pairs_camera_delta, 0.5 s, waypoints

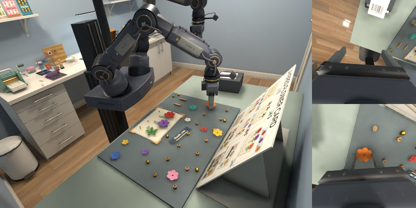R 268 -6 863, 13 84 53, -20 55 -81, 49. L 247 -336 1025, 13 84 53, -36 54 -76, 110. Base. Camera 522, -13 -84 -53

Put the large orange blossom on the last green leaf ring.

R: position x=-31 y=-11 z=-24 rotation rx=-0.4 ry=-2.7 rz=-1.7 grip=-2 | L: position x=+0 y=+0 z=+0 rotation rx=+0.0 ry=+0.0 rz=-0.1 | base forward=+0 left=+0 turn_left=+0.0
